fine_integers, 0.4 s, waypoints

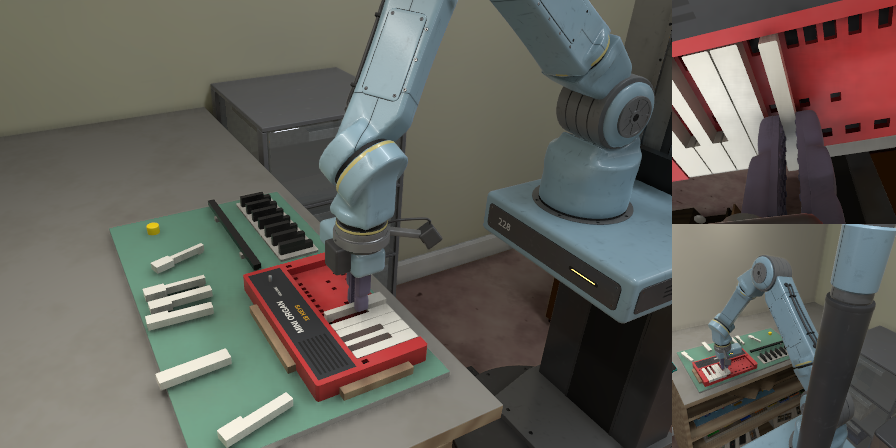R 552 88 51, 0 -1 -100, 2 -100 1, 7. Base. Camera 855 626 514, -39 -78 -49, -90 44 0
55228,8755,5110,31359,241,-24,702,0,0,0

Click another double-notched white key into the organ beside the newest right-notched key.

55229,8755,4610,31373,385,27,0,-4,39,0
